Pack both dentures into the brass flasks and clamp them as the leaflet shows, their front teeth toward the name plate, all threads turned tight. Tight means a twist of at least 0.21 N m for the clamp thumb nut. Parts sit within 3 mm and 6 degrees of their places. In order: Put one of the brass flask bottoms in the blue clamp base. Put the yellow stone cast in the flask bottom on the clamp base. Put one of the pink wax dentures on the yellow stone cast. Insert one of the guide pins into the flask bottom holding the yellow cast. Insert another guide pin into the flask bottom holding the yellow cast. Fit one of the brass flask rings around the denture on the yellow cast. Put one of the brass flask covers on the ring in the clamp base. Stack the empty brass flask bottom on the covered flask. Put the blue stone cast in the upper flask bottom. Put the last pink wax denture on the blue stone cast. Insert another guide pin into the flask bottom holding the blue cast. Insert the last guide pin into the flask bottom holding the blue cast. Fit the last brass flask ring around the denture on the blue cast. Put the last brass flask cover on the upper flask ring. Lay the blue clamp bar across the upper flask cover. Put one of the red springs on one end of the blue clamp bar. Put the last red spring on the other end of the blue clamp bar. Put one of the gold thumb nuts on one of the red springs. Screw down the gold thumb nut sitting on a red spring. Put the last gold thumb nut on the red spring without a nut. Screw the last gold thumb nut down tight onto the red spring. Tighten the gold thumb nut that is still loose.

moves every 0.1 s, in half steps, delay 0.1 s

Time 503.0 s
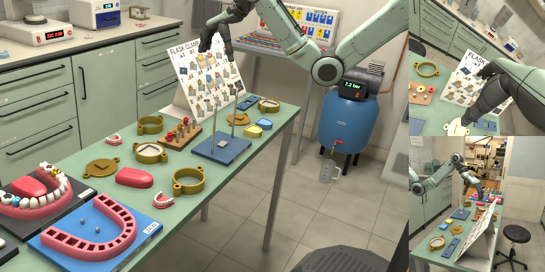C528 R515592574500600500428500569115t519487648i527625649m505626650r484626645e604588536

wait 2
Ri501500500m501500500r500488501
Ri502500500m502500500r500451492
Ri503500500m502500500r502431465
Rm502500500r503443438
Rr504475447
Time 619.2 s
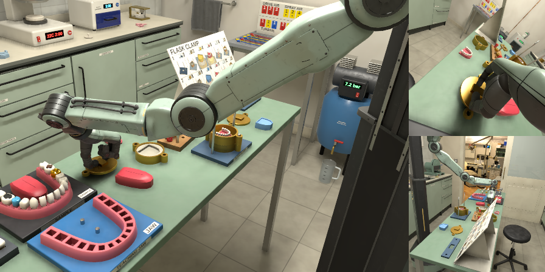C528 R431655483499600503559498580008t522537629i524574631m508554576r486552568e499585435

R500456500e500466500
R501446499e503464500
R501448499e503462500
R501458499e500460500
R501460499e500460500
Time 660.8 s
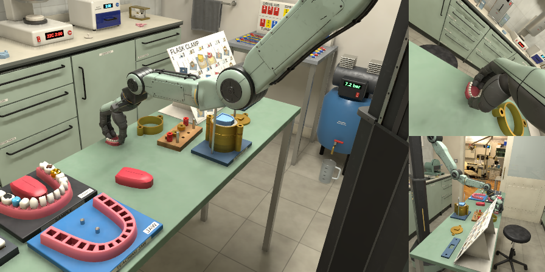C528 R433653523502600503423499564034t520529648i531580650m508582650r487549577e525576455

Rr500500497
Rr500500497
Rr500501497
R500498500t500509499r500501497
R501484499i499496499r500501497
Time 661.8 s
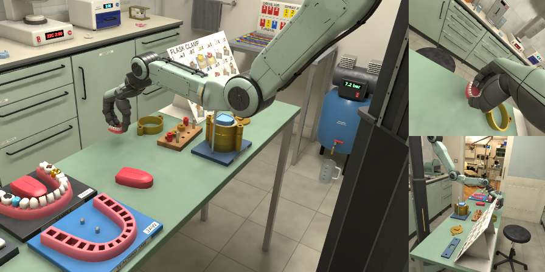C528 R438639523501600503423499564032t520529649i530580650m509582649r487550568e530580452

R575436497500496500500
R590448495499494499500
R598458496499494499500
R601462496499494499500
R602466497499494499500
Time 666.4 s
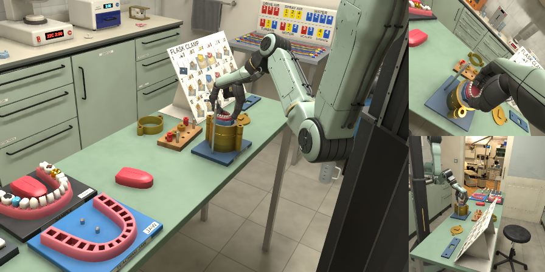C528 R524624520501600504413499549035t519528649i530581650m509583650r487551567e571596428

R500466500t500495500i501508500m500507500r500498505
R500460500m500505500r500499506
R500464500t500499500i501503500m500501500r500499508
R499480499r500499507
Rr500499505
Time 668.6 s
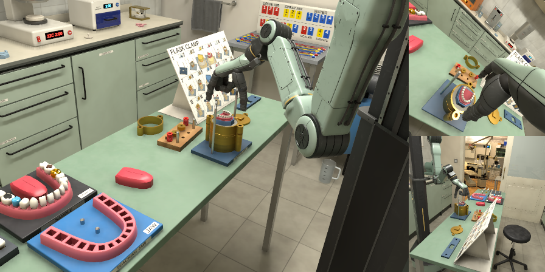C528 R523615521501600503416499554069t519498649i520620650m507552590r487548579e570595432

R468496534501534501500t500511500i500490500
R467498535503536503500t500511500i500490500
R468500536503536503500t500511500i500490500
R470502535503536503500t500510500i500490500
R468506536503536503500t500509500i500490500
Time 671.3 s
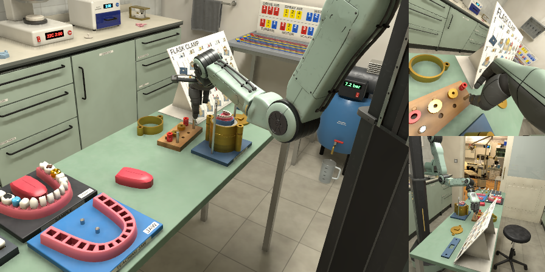C528 R499639548500600508492492599010t519535648i520577651m508552590r487548580e556591444

R500526500
R500514500
hold
R501500499
hold
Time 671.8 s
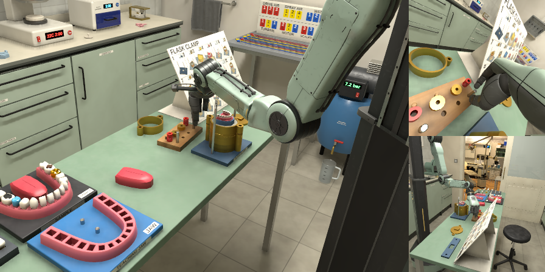C528 R499645548500600508492492599010t519535648i520577651m508552590r487548580e556591443

Rt500501501i501497500
Rt500504501i501493500
hold
Rt500506500i501493500
Rt500506500i501494500
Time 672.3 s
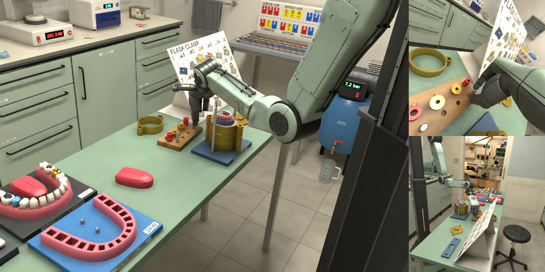C528 R499645548500600508492492599005t520538649i521571651m508552590r487548580e556591443

Rt500506500i501493500
Rt500502499i500497499
Rt501507498i501492497m500500499r500500499
Rt501513495i502487494m500500496r500500496
Rt502519493i502487494
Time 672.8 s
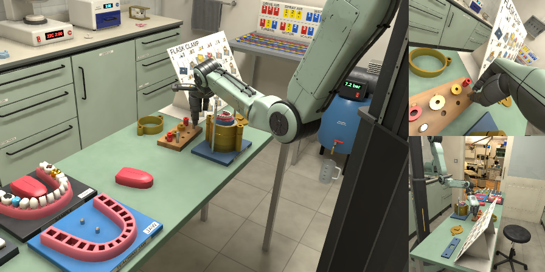C528 R499645548499600508492492599000t519541650i522566651m508552589r487548580e556591443

Rm500500496r500500496
Rt502516495i503485494m500500496r500500497
Rt502512497i503486495m500500496r500500497
Rt501507498i501490497m500500496r500501497
Rt501506498i500492497m500500496r500501497
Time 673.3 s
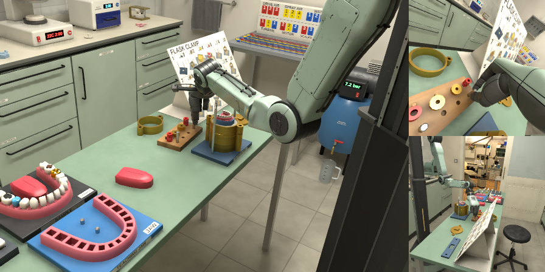C528 R499645548500600508492492599000t519544648i522567651m508553583r487548574e556591443

R500496500i501492497m500500496r500501497
R500486500m500501497
R500472500i501493498r500501498
R501456499
R502442496
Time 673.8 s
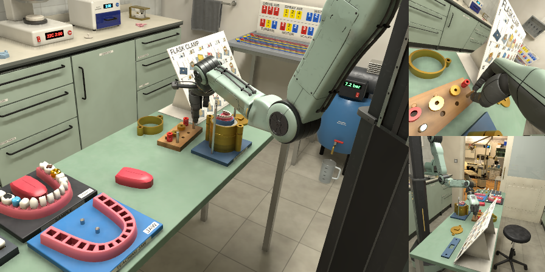C528 R499642548500600508492492599000t519543648i522567650m508553577r487550569e556591443

R508426485500498500500
R516414473500494500500t502508498i501491497r500501500
R529418455500490500500t502509498i502490497m500500499
R540432440499488499500t502511497i502488496r500501499
R545452430499486499500t502512496i502487495
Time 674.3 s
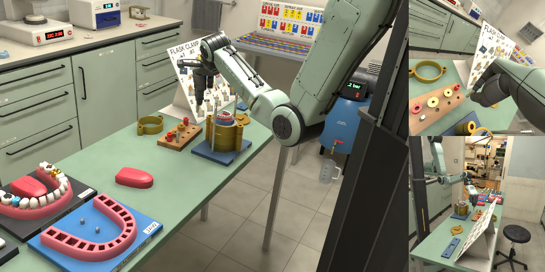C528 R503622542499600509488491599000t519543648i522566651m508554577r487551568e559593440

R543470432499486499500t503514496i502486495
R531494451497490500500t503516495i503485494
R516514475
R505514493499498499500t503515495
hold
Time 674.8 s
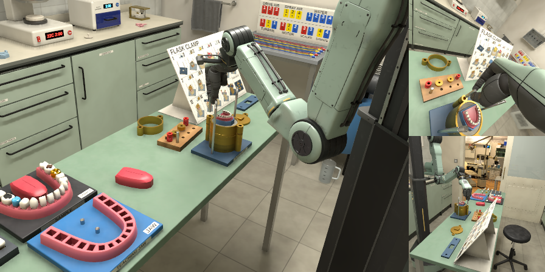C528 R512616528498600508479492597000t519543648i523566650m508554576r487552567e567596428

Rt503510497i501489496
Rt502506499i500493498
hold
Rt502507498
Rr500500501
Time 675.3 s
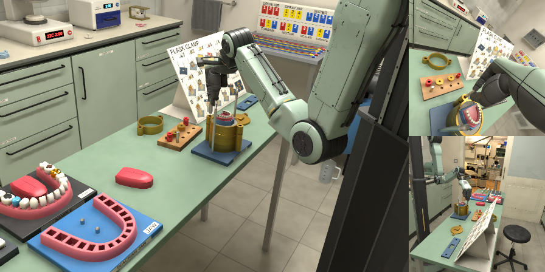C528 R513616528499600508478492597000t519543649i522566650m508554576r487552567e567596428

hold
hold
hold
R500502500
R500506500499500501500
R499506501
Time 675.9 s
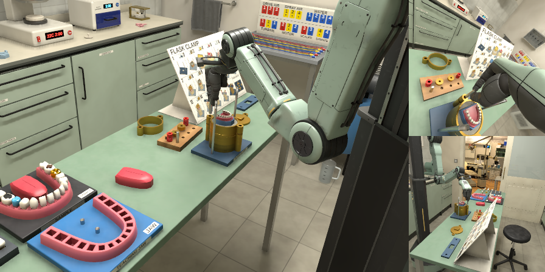C528 R513616528499600508478492597000t519543649i522566651m508554576r487552568e567596428

R499506501499500501500
R500506500
hold
R500504500
R500504500
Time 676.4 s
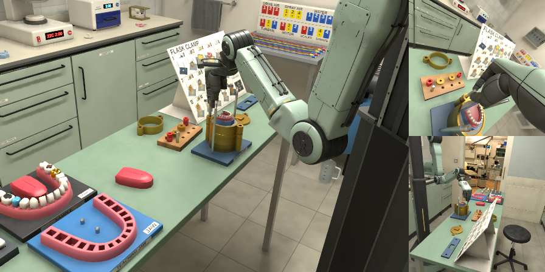C528 R512618528498600506478493597000t519543649i522566651m508554576r487552568e567596428

R500504500
R500504500
R500508500
R500510500
R500510500
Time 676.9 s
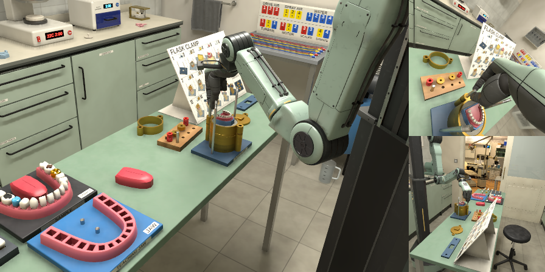C528 R512620528498600507478493597000t519543649i522566651m508554576r487552568e567596428

R500510500
R500510500
R500510500
R500508500
hold
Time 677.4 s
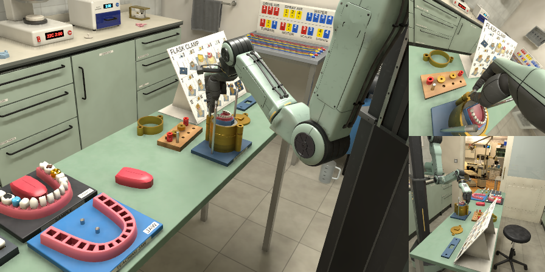C528 R512623528498600507478493597000t519543649i522566651m508554576r487552568e568596427

hold
Rt502505499i501494498m500500501
Rt500502500i500498500m500500501
Rt500499500i500501500m500500499
Rm500500499
R500500500t500499500
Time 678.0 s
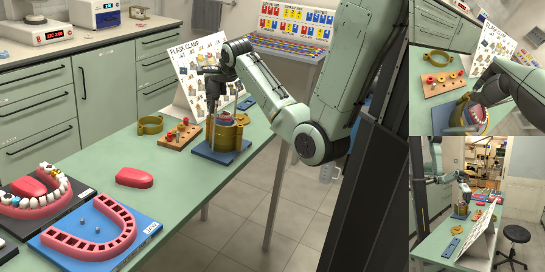C528 R512623528498600507478493597000t519542649i522567651m508554577r487552568e568596427

R500498500t500499500i500501500
R500486500t500497500i499503500
R500474500t500494500i499508500m500499503r500499503
R500470500t500496500m500500505r500498507
R500474500t500499500i499504500m500497507r500497508
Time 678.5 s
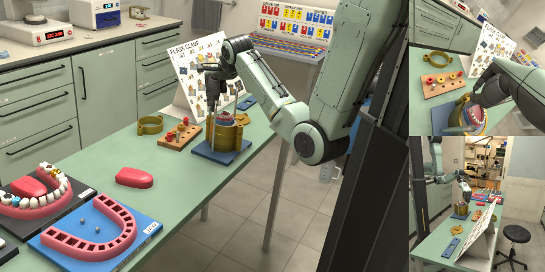C528 R512620528498600507478493597005t519538649i521571651m508553577r487551569e568596427

R500484500m500499508r500499506
Rm500501505r500499504
Rm500502504
Rt500501500m500500503r500500502
R500498497t501500500m500500503r500500501
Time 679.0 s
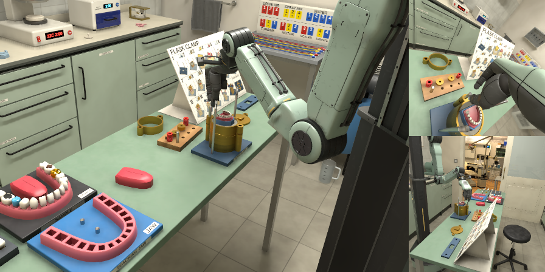C528 R512617528498600507478493597008t519537649i521575651m508552586r487548578e567595429

R496486487500504500500t500499500i500502500
R489474472500508500500t500498500
R474464453500514500500
R461464438500522500500
R446500446500528497500
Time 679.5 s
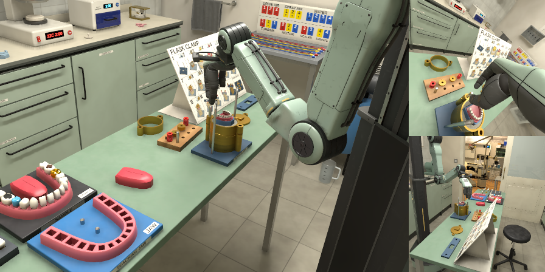C528 R510612522498600507485493599010t519536649i521577651m508553589r487548580e566596428

R435544467499532499500
R434572492500528500500
R440584514500522500500
R449584527500518500500
R457576530501514501500
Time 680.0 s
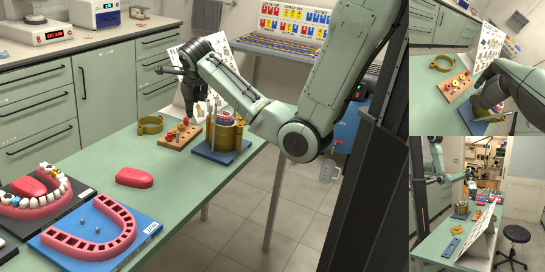C528 R494623515501600507510492599011t519535649i521577651m508553589r487548580e559595430

R470558524501510501500
R482538516501506501500
R492518509
hold
hold
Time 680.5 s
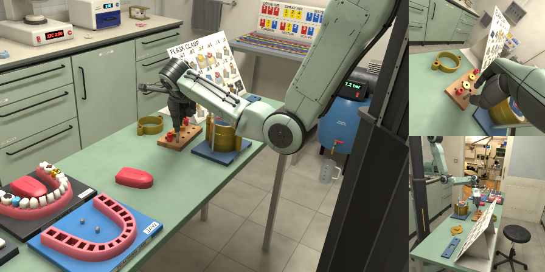C528 R486637521502600508519492598011t519535649i521577651m508553589r487548580e552593434

hold
hold
hold
hold
R499518499499500499500
R497534500
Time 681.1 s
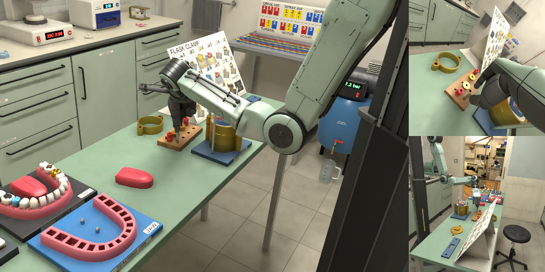C528 R486637521501600508519492598011t519535649i521577651m508553589r487548580e552593434

R497536500
R499528499
R501514499
R501504499
hold
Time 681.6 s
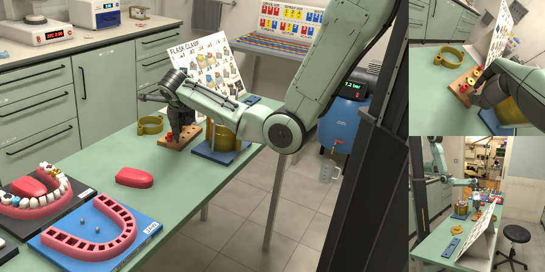C528 R486645521502600508519492598011t519535649i521577651m508553589r487548580e552593434

hold
Rt500505500i500494500
Rt500506500i500493500
Rt500506500i501492500
Rt500505500i501492500
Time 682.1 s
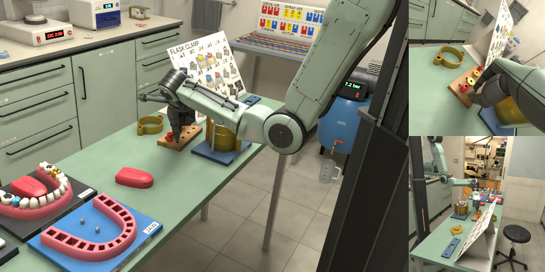C528 R486645521502600508519492598003t519540649i521571651m508553589r487548580e552593434

Rt500505500i501492500
Rt500501500i501495499
Rt501507498i502491497m500500499r500500499
Rt502514495i502488495m500500496r500500496
Rt502520493i502487494
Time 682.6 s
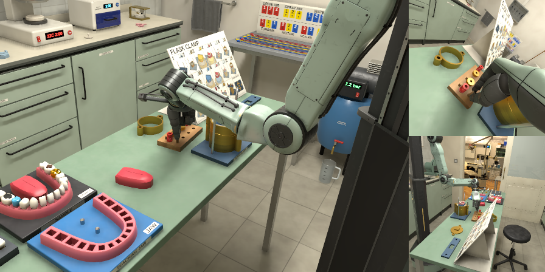C528 R486645521502600508519492598000t519540650i523563651m508553589r487548579e552593434

Ri502488495m500500496r500500496
Rm500500496r500500497
Rt503516495i503485494m500500496r500500497
Ri503484494m500500496r500501497
hold
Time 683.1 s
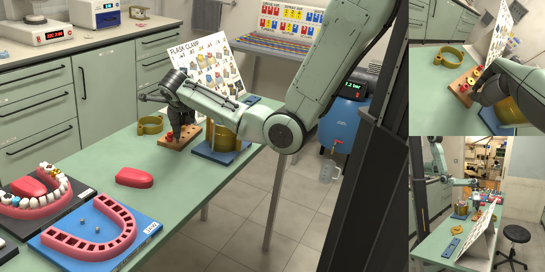C528 R486645521502600508519492598000t519543648i523566651m508553582r487549573e552593434

Rm500500496r500501497
R500492500
R500478500t503515495i501484494m500501497r500501497
R500460500
R500446500
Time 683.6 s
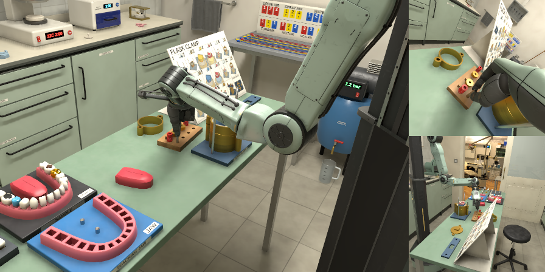C528 R486642521502600508519492598000t519543648i522566651m508554577r487550568e552593434

R506432500t504515495r500501499
R516414499
R536410495500502500500
R560418489499504499500
R577428484499506499500
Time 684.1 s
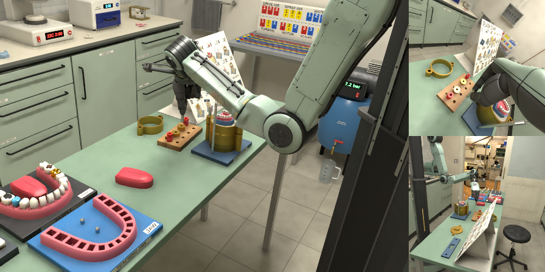C528 R492620520501600508520492598000t520543648i522566651m508554576r487551567e552593434

R583432485
R586438485499504499500
R591444485499506499500
R594468485499506499500
R600502483499506499500
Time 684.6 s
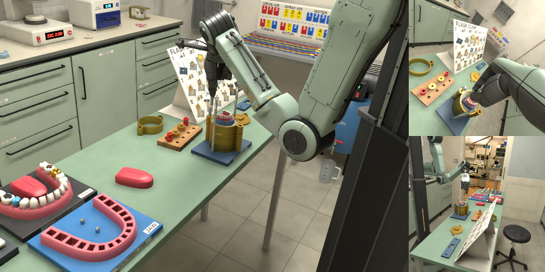C528 R515603516501600508524492597000t520543648i522566651m508554576r487551567e561595430

R596532484500506497500
R580552485500506497500
R554556489
R527548494
R510532499
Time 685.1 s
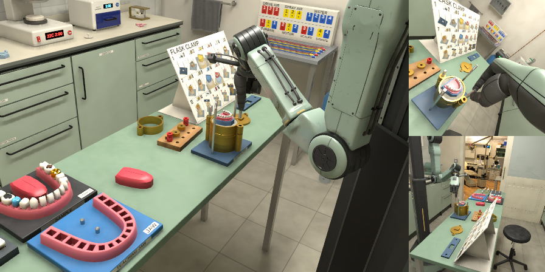C528 R535612512502600507528493596000t520543648i522566651m508554576r487551567e575596416

hold
R500502500
hold
hold
hold
hold
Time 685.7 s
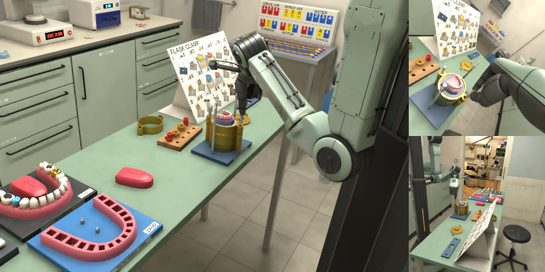C528 R537616512503600507528493596000t520543648i522566651m508554576r487551567e576596414

hold
R500502500
R499504501
R499504501500500503500t501515495
R499504501
R500504500
R500506500
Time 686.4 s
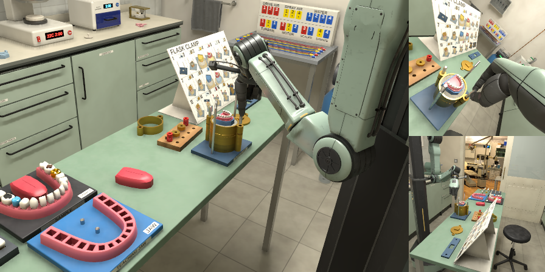C528 R536617513502600507528493596000t520543648i522566651m508554576r487551567e577596414

hold
R500504500
R500504500
R501506499
R501506499
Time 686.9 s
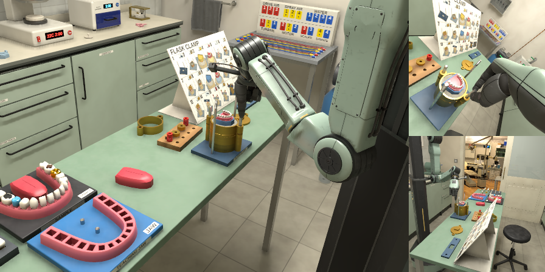C528 R536619513502600507528493596000t520543648i522566651m508554576r487551567e577596413

R500508500
R500510500
R500512500
R500510500
R500510500
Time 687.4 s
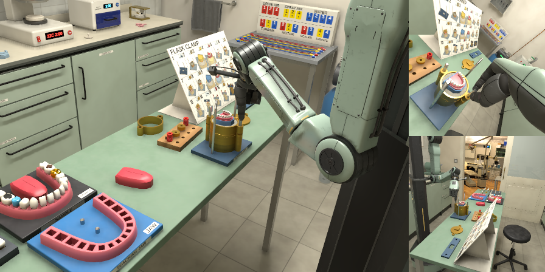C528 R536621513502600507528493596000t520543648i522566651m508554576r487551567e577596412

R500508500
R500506500
R500504500
hold
hold
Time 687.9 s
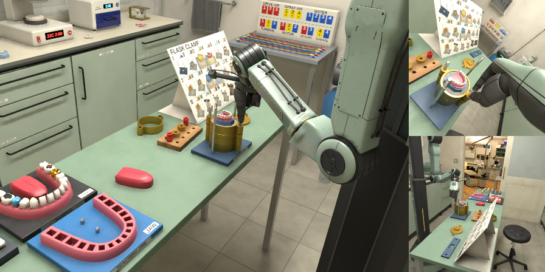C528 R536623513502600507528493596000t520543648i522566651m508554576r487551567e578596412

Rt501508498i501492497
R500498500t499500500i500499500
Rt500499500i500501500
hold
Rt500499500
R500498500i500501500
